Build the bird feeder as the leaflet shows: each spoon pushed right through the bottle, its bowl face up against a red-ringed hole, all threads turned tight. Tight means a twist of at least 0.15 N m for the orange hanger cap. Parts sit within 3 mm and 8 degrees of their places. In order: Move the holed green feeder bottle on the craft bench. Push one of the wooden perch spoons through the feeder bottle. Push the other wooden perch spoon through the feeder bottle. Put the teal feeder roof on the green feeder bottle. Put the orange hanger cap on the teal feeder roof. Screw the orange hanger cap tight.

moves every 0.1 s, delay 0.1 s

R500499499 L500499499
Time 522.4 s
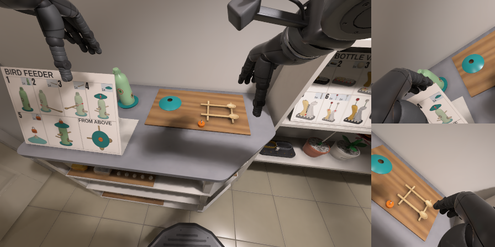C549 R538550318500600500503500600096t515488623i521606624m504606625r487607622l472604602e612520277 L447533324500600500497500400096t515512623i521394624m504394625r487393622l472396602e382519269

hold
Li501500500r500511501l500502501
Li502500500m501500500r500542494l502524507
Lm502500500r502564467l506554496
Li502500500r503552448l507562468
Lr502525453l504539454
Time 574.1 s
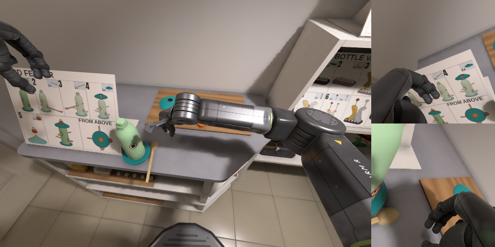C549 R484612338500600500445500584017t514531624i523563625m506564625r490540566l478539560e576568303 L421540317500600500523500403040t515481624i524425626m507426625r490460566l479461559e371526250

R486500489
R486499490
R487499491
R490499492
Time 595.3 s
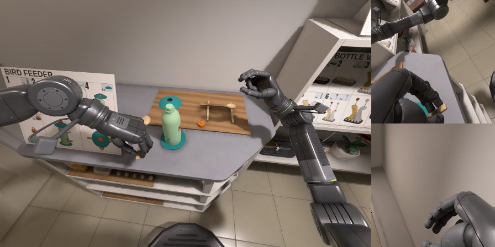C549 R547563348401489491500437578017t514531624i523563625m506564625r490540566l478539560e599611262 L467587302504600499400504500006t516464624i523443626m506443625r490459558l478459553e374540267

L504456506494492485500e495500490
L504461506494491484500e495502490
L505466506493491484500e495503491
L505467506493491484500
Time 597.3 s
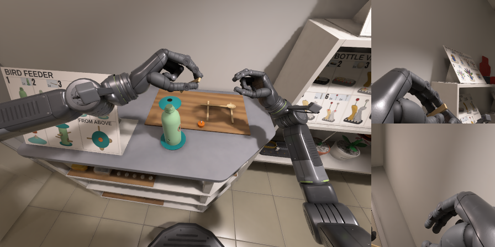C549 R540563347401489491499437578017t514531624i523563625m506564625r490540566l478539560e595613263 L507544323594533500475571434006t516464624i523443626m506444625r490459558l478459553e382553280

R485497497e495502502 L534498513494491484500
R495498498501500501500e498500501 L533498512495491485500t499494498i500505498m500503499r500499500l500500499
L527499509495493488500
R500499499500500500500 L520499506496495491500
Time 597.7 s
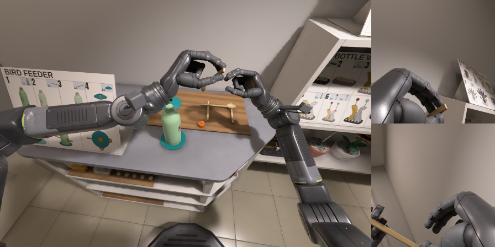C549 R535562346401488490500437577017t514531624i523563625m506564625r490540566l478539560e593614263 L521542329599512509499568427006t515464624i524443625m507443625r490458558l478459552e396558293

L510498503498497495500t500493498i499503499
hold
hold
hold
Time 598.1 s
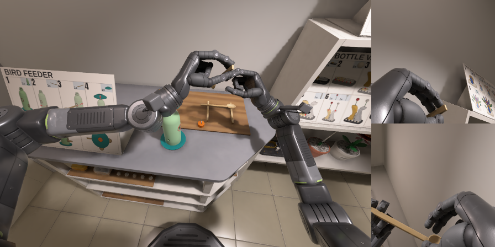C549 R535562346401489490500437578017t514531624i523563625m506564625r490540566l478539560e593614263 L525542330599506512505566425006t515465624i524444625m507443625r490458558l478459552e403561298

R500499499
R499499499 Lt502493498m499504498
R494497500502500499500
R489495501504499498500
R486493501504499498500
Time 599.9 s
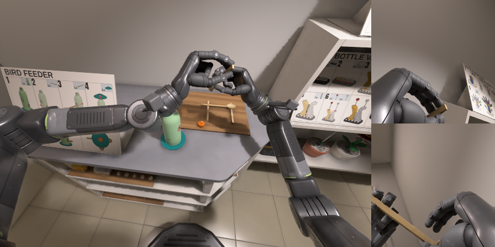C549 R525560346401491487496434575025t515527624i523566625m506567625r490540566l478539560e588614267 L525542330599506512505566425006t516465624i524443625m506444625r490458558l478459552e403561298

R500500498498497502500
R500500498498497501500
R500500498498498501500 Lt500493499m500503500
hold
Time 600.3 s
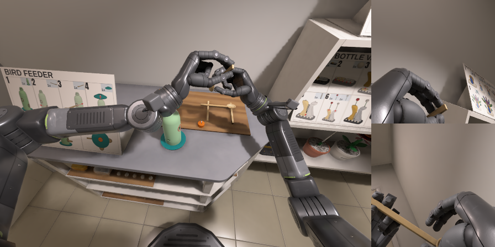C549 R525561346402488483494436577026t515526624i523567625m506567626r490540566l478539560e588614267 L525542330599506512505566425006t516465624i524443625m506444625r490458558l478459552e403561298

R500499499
hold
Rt500503500i500498500m500497500
R500499499501502497500t500504499i500499500m500498499
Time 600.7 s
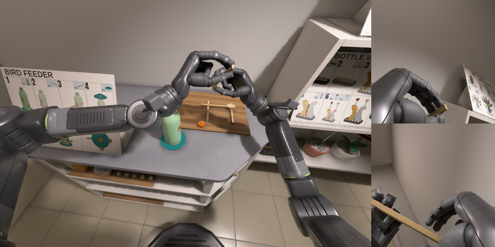C549 R526561346402487482494436577026t515526624i523567625m506567626r490540566l478539560e588614267 L525542330599506512505566425006t515465625i524443625m506444626r490458558l478459552e403561298

R501498499501503495500t500508498i500497499m500496498r500500497l501500497
R501498499501504494500t500501500i501500500m500499500r499500500l501500500
R500498498501504495500t500503500i500498500m500498500r500500499l500500499
R500498499501503497500t500503500i500498500m500498500r500501498l500501498
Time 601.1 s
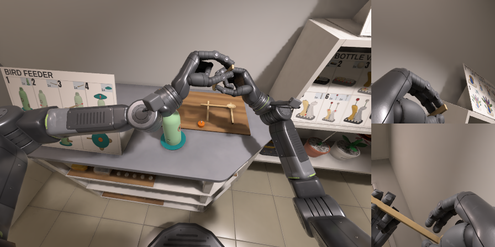C549 R526561346401494487494436577018t515531624i524565625m506564625r490540565l479539558e590613267 L525542330599506512505566425006t515465625i524443625m506444626r490458558l478459552e403561298

R500498499t500498500i500499500m500501500r500500501l500500501
Rt500497501r500500502
Rr500500502
Rr500500501
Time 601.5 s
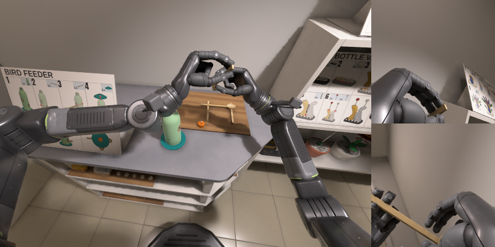C549 R526561346401496488494436576020t515529625i524564625m506565625r490540566l479539560e592613266 L525542330599506512505566425006t515465625i524443625m506444626r490458558l478459552e403561298

R500499499
hold
R500499499500500499500
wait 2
R500499499t500504499i500498500m500498500
Rt500506499i500496500m500496500
Rt500506500
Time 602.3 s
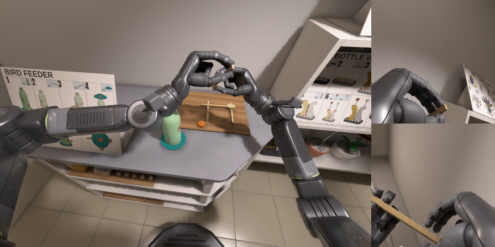C549 R526561346401496488493436576018t515531624i524563625m506564625r490540566l479539560e592612266 L525542330599506512505566425006t515465625i524443625m506444626r490458558l478459552e403561298

Ri500496500m500496500
Rt500503500i500496500m500496500
Rt500504500i500496500m500496500
Rt500505500i500496500m500496500
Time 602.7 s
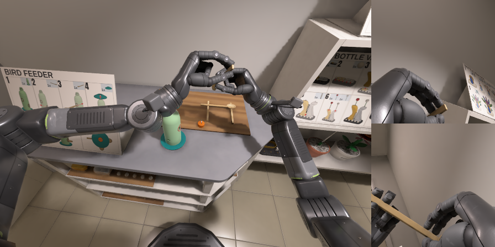C549 R526561346401496488493436576009t515535625i524559625m506560625r490540566l479539560e592612266 L525542330599506512505566425006t515465625i524443625m506444626r490458558l478459552e403561298

Rt500501500i499500500m501500500
Rt500505498i499498499m500499499r500500499l500500499 Lt500492497i499502499m500504497
Rt500508497i499497499m500497499r500500497l500500497
Rm500497498l501500497
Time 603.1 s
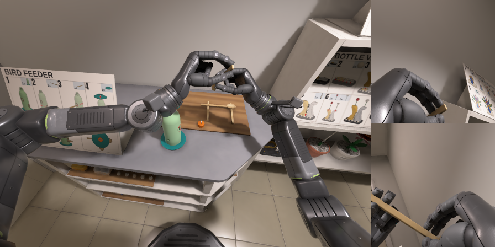C549 R526561346401496488493436576007t515536625i524558625m506559625r490540566l478539559e592612266 L525542330599506512505566425006t515465625i523443625m506444626r490458558l478459552e403561298

Ri499495499m500496499r500500497
Rr500500497l501501498
Rl500500498
Rt501507498r500500497l500500498
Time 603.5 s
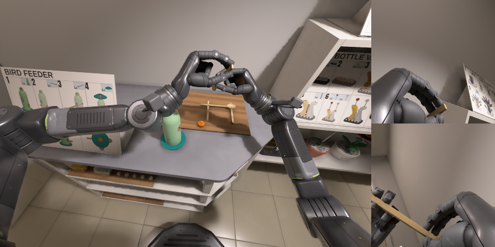C549 R526561346401496488493436576006t515537624i523558626m507558625r490540562l479540556e592612266 L525542330599506512505566425006t515464624i523443625m506443625r490458558l478459552e403561298

Rl500500498 Lt500495499m500503499
Lt500498500i500501500m500501500
Rr500501498l500501498 Lt500501500i500499500m500499500
Lt500501500i500498500m500499500
Lt500502500i500498500m500498500
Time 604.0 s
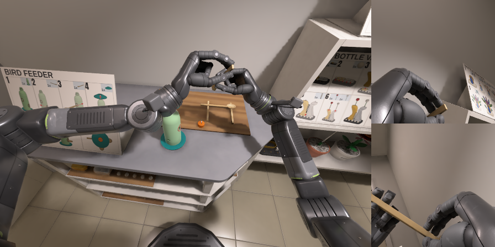C549 R526561346401496488493436576006t515536624i523558626m507558625r490540559l479540553e592612266 L525542330599506512505566425008t515465625i523442625m506443626r490458558l478459552e403561298

Rr499502499l500501499 Lt500502500i500497500m500497500
Lt500505500i500494500m500493500r500501501l500500501
Lt500508500i500492500m500490500r500500503
Li500493500m500492500r500500504l501502505
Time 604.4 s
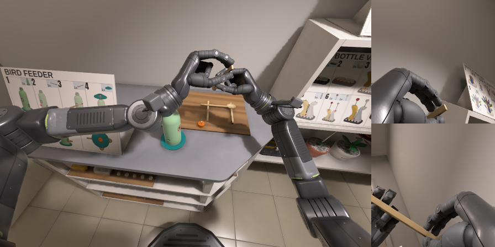C549 R526561346401496488493436576006t515536624i523558626m507558625r490542557l478541552e592612266 L525542330599506512505566425014t515468625i523439625m506439626r490458558l478459552e403561298

Lr500501503
Lr500500502l500500503
Lr500500502l500500503
Lr500500502l500500502
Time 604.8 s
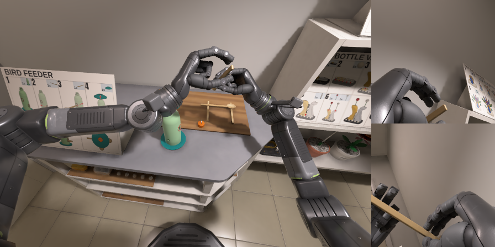C549 R526561346401496488493436576006t515536624i523558626m507558625r490542557l478541552e592612266 L525542330599506512505566425028t515475625i523432625m507431626r490458562l478460557e403561298

Lr500500502l501501503
Lr500500502
Lr500500502
Lr500501501
L498499498r500501501
L488498497
L477497496500500501500
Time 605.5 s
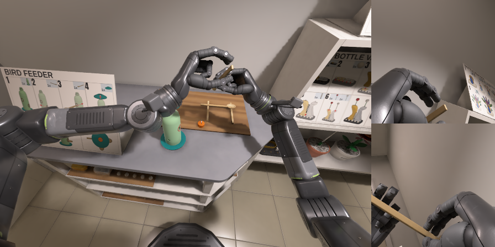C549 R526561346401496488493436576006t515536624i523558626m507558625r490542557l478541552e592612266 L525542330599506512505566425028t515475625i523432625m507431626r490459566l479461560e402561297

L470493496501501505500
L469490496501503510500
L470490499500505515500
R500499500 L472491503500506517500e473459474
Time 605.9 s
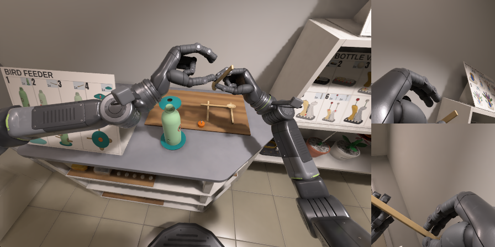C549 R526561346401496488493436576006t515536624i523558626m507558625r490542557l478541552e592612266 L513540329598516510497567426028t515475625i523432625m507431626r490460566l479461560e392556290

R500502503502499496500 L475493508500507518500e481459477
R500506508503498490500 L477496512500506519500e488463481
R501509512505497485500 L479499515500506519500e493473487
R501511514505497483500e506486512 L481501517500506519500e498486495
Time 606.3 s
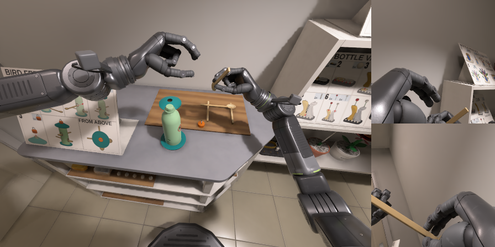C549 R526563349401506487486435574006t515536624i523558626m507558625r490542557l478541552e593610269 L502539333591541502473563427028t515475625i523432625m507431626r490460566l479461560e383540281

R500511514506497482500e508477521 L482502518500506519500e502494501
R499511515506497481500e509473521 L482503520500505520500e506494505
R499511515506497481500e506473521 L483502518501506520500e509490507
R497512514506497482500e500476520 L484502517501507519500e512488509
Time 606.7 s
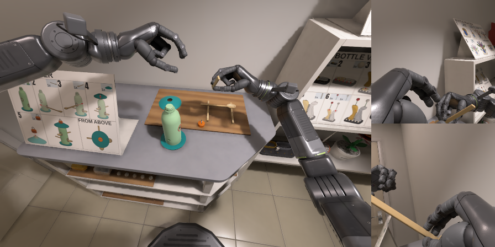C549 R526569355407532484466435568006t515536624i523558626m507558625r490542557l478541552e596601277 L494541340577564494451552430028t515475625i523432625m507431626r490460566l479461560e383536280

R496513513506497482500 L484504517500506519500
R494513513506497481500 L485504517500506519500
R492515513506497481500 L487505517500506519500
R490516513506497482500 L488506516501506519500
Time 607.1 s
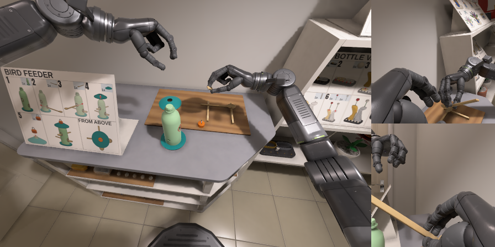C549 R525576360419556483446441560006t515536624i523558626m507558625r490542557l478541552e596591285 L487544348556582488433537435028t515475625i523432625m507431626r490460566l479461560e389531284

R488517512506497482500 L489507515501506519500
R487517512506497482500 L490508515500506519500
R485517511506497481500 L492509515500506519500
R484518511506497481500 L493511514501506519500e529485514
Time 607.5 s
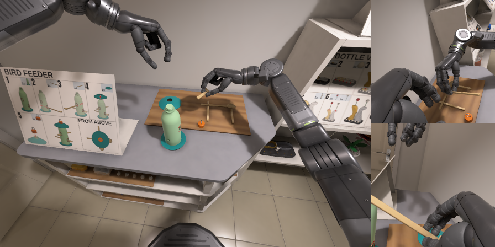C549 R520585366437576485430452553006t515537624i523558626m507558625r490542557l478541552e591584291 L481548354532594484420517442028t515475625i523432625m507431626r490460566l479461560e398526290

R483518511506497481500 L494512513501506520500
R483519511506497482500 L495512513501506519500
R482519511506497482500 L496513513500506519500
R483520511506497482500 L496514513500506519500
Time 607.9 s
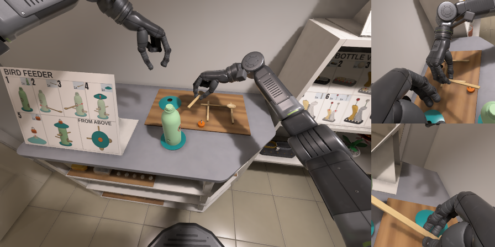C549 R513595372463592490416471546006t515537624i523558626m507558625r490542557l478541552e581576299 L477554361500599483414492450028t515475625i523432625m507431626r490460566l479461560e413520296

R482519511506497482500 L496514512501506519500
R483520510506497482500 L496513511501505518500
R482521507507497482500 L497510509501505515500
R482522503506497483500 L498507506500504511500
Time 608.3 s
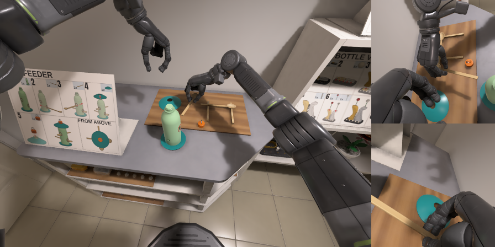C549 R508603376485599495409488540006t515537624i523558626m507558625r490542557l478541552e573572302 L475559366477596484415472456028t515475625i523432625m507431626r490460566l479461560e423519300

R484521494504499488500 L499504503500502506500
R488517486e503508498
R495510487e508507497 Le503498500
R499503493 L501498498
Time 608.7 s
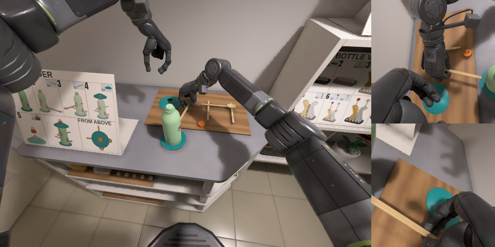C549 R503611374499600500408499539006t515537624i523558626m507558625r490542557l478541552e568572303 L474561367470594484416466458028t515475625i523432625m507431626r490460566l479461560e429519301

hold
hold
hold
hold
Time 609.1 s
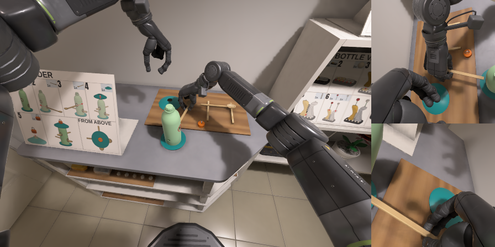C549 R502612373499600500408499539006t515537624i523558626m507558625r490542557l478541552e569573303 L474561367470594485416466458028t515475625i523432625m507431626r490460566l479461560e429519301

R500498499
R500498500
hold
hold
hold
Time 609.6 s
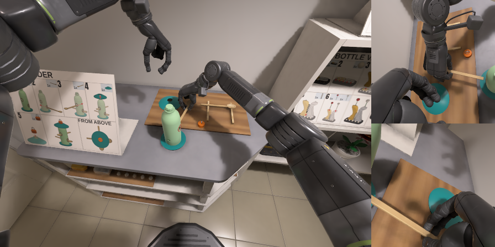C549 R502612374498600500408499539006t515537624i523558626m507558625r490542557l478541552e569572303 L474561367470594485416466458028t515475625i523432625m507431626r490460566l479461560e429519301

R500499497500500498500
R500499495500501497500
R498499493
R498499493
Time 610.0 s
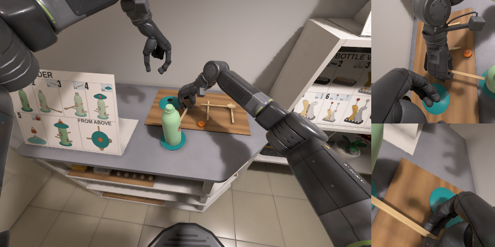C549 R502612373501600500408501539006t515537624i523558626m507558625r490542557l478541552e569572303 L474561367470594485416466458028t515475625i523432625m507431626r490460566l479461560e429519301

R498499493
R499499494
hold
R500499498
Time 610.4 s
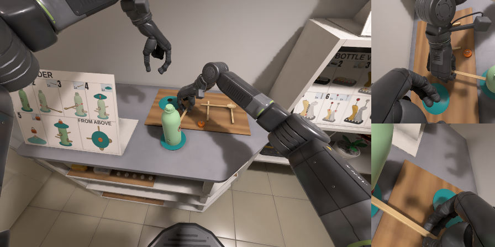C549 R501612370501600500408501539006t515537624i523558626m507558625r490542557l478541552e570573302 L474561367470594485416466458028t515475625i523432625m507431626r490460566l479461560e429519301

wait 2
R498499494
R496500490
R495501488500499500500
R495500488
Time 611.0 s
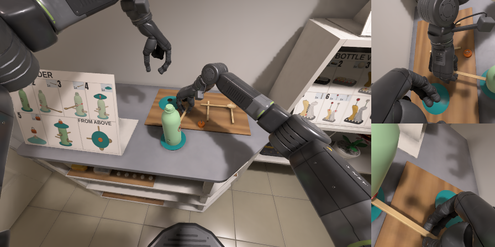C549 R500612369501600500408501539006t515537624i523558626m507558625r490542557l478541552e571574302 L474561367470594485416466458028t515475625i523432625m507431626r490460566l479461560e429519301

R496500487499500500500
R496499487
R496499488
R495499488
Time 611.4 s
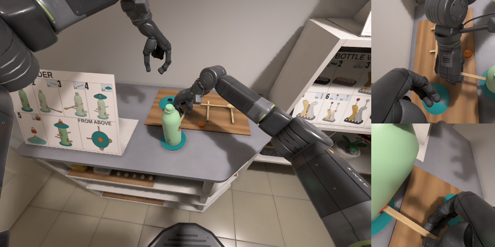C549 R498613364501600499408501539006t515537624i523558626m507558625r490542557l478541552e573575301 L474561367470594485416466458028t515475625i523432625m507431626r490460566l479461560e429519301

R496499488
R496499488
R496499490
R497499492
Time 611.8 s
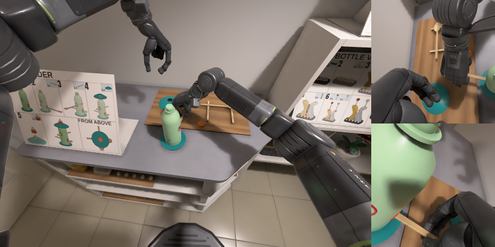C549 R497612359501600499408501539006t515537624i523558626m507558625r490542557l478541552e575577300 L474561367470594485416466458028t515475625i523432625m507431626r490460566l479461560e429519301

R499499495
hold
hold
hold
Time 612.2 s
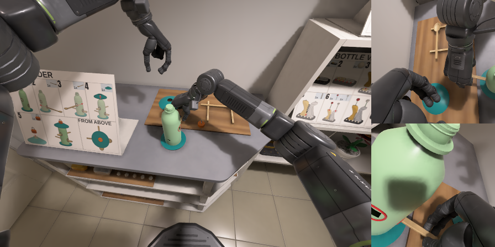C549 R496613357501600499408502539006t515537624i523558626m507558625r490542557l478541552e575577300 L474561367470594485416466458028t515475625i523432625m507431626r490460566l479461560e429519301

R500499498
R499499497
R499499497
R499498497
R499499496
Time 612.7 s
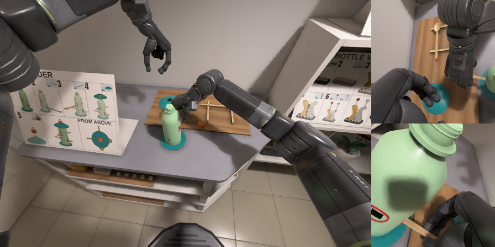C549 R495613357501600499408501539006t515537624i523558626m507558625r490542557l478541552e576577300 L474561367470594485416466458028t515475625i523432625m507431626r490460566l479461560e429519301

R499499496
R499499496
R499498497
R500499497
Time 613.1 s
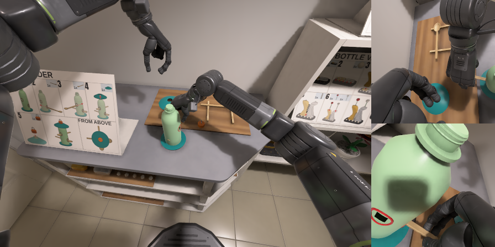C549 R495613356501600499408501539006t515537624i523558626m507558625r490542557l478541552e576578300 L474561367470594485416466458028t515475625i523432625m507431626r490460566l479461560e429519301

hold
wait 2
R500498498
R499498496501500500500
R499499494
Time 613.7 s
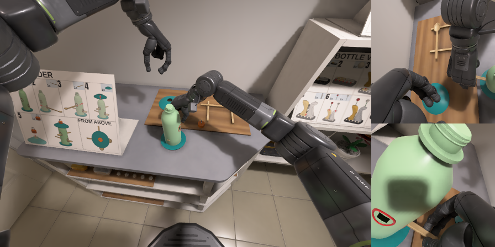C549 R495613355501600499408501539006t515537624i523558626m507558625r490542557l478541552e576578300 L474561367470594485416466458028t515475625i523432625m507431626r490460566l479461560e429519301

R498499494
hold
hold
R500499499
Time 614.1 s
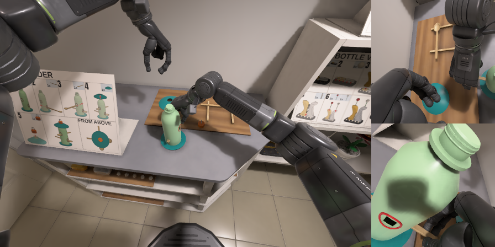C549 R494613354501600500408501539006t515537624i523558626m507558625r490542557l478541552e577578299 L474561368470594485416466458028t515475625i523432625m507431626r490460566l479461560e429519301

hold
Rt501505499i500497499
Rt500502500i500499500m500499500
Rt500499500i500501500m500501500
Ri500502500m500502500
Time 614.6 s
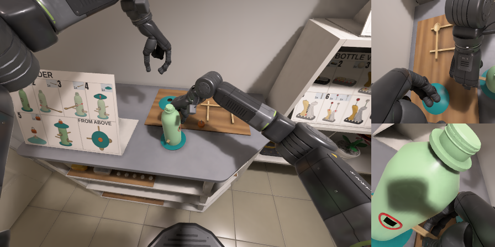C549 R494613354501600500408501539007t515536625i524558626m507558626r490542557l478541552e577578299 L474561368470594485416466458028t515475625i523432625m507431626r490460566l479461560e429519301

Rt500498500i500502500m500502500
Rt500498500i500503500m500503500
Rt500495500i500505500m500505500r500499501l500499501
Ri500504500m500503500r500500502l501498503
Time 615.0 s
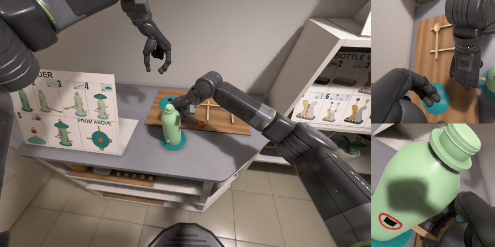C549 R494613354501600500408501539012t515534625i524561626m507561626r490542557l478541552e577578299 L474561367470594485416466458028t515475625i523432625m507431626r490460566l479461560e429519301

Ri500502500r500498506l500499503
Rl501498503
R501498499r500500504l501498503
R501492499r500500502l501499503
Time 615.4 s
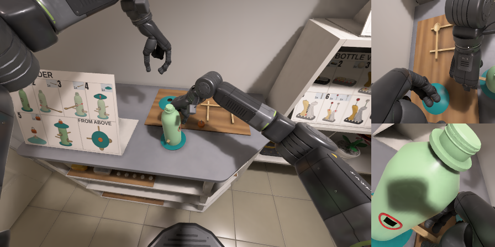C549 R494613354501600500408501539018t515530625i524564626m507563626r490540562l478540555e577578299 L474561367470594485416466458028t515475625i523432625m507431626r490460566l479461560e429519301

R501485500r500500502
R504484505r500500502
R509489513r500500502l500500501
R517495524l500500501
